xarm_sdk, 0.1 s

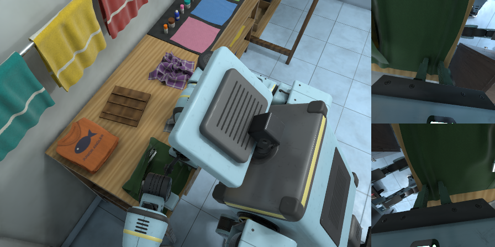R 380 46 814, 0 0 -100, 100 -10 0, 26. L 395 207 814, 0 0 -100, -100 9 0, 25. Base. Camera 217 372 1811, 21 -43 -88, -91 -41 -2
right.set_servo_cartesian([379.7, 46.1, 813.6, -179.9, -0.1, 84.5])
right.set_gripper_position(200)
left.set_servo_cartesian([395.4, 206.9, 813.6, -179.8, -0.2, -95.4])
left.set_gripper_position(192)
base.move(0.0, 0.0, 0.0)

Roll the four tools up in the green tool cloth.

right.set_servo_cartesian([382.0, 45.7, 812.6, -179.9, 0.0, 84.5])
right.set_gripper_position(154)
left.set_servo_cartesian([398.4, 205.9, 811.6, -179.7, -0.2, -95.4])
left.set_gripper_position(161)
base.move(-0.1, 0.1, 0.0)
